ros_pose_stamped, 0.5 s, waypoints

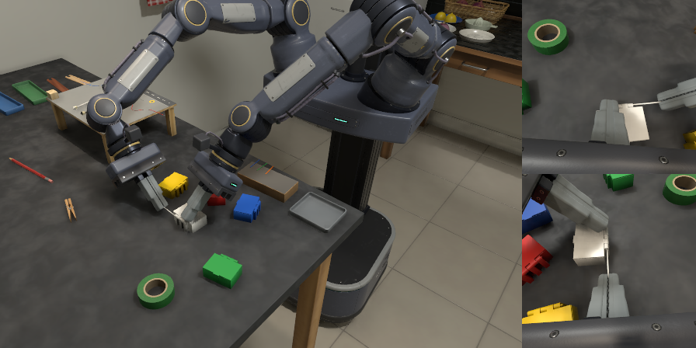R 687 -117 25, 8 70 -71, 99 -12 -1, 0. L 688 -33 40, 65 -21 -73, -31 -95 0, 0. Camera 1122 426 603, -67 -44 -59, -57 82 2
right_pose: {position: {x: 0.6870, y: -0.1173, z: 0.0254}, orientation: {x: -0.693, y: -0.613, z: -0.283, w: 0.255}}
right_gripper: {position: 0.0004}
left_pose: {position: {x: 0.6875, y: -0.0329, z: 0.0404}, orientation: {x: 0.918, y: -0.145, z: 0.365, w: 0.057}}
left_gripper: {position: 0.0000}

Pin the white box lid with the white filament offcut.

right_pose: {position: {x: 0.6877, y: -0.1120, z: 0.0253}, orientation: {x: -0.693, y: -0.612, z: -0.283, w: 0.255}}
right_gripper: {position: 0.0000}
left_pose: {position: {x: 0.6870, y: -0.0329, z: 0.0376}, orientation: {x: 0.919, y: -0.145, z: 0.363, w: 0.057}}
